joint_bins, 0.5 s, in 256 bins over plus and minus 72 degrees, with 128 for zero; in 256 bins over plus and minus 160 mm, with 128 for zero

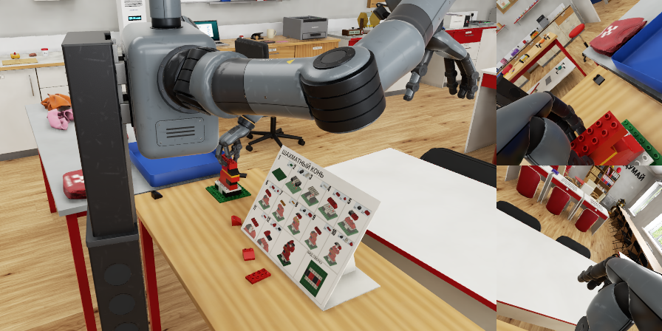R joints 61 85 -34 105 -100 80 -144, 551 -245 534, 1 0 -100, 100 0 1, 96, tips 17 -13 122, 29 106 123, 6 107 125, -18 107 121. L joints 43 88 -88 89 -73 78 10, 292 431 135, 0 -2 -100, 99 16 -1, 25, tips 16 -24 123, 25 -66 124, 6 -65 124, -14 -42 56. Torso joints 768. Base. Camera -76 -977 760, 27 87 -40, 95 -30 0

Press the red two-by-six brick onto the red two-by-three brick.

127 130 129 129 129 127 128 255 128 128 128 128 128 128 128 128 128 128 128 128 129 132 129 133 128 129 130 73 125 154 137 129 114 132 128 114 133 128 128 128 128 128 128 128
